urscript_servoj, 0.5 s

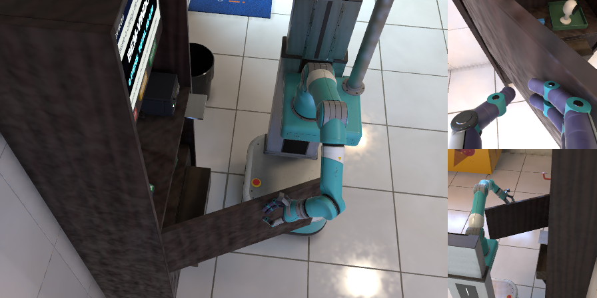R joints -5 58 69 154 -88 63, 538 -134 855, -8 -77 -64, -99 12 -2, 13, tips 0 -15 122, 10 12 123, -10 13 123. Torso joints 489. Camera 1223 -217 2234, -55 -5 -83, -12 99 2
servoj([-0.0795, 1.0087, 1.2108, 2.6852, -1.5405, 1.1007])
rq_move(224)
set_thumb([0.000, -0.015, 0.122])
set_index([0.010, 0.012, 0.123])
set_middle([-0.010, 0.013, 0.123])
set_torso([0.489])

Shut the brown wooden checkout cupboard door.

servoj([0.0472, 0.7968, 1.6709, 2.5554, -1.3589, 1.2066])
rq_move(221)
set_index([0.010, 0.014, 0.124])
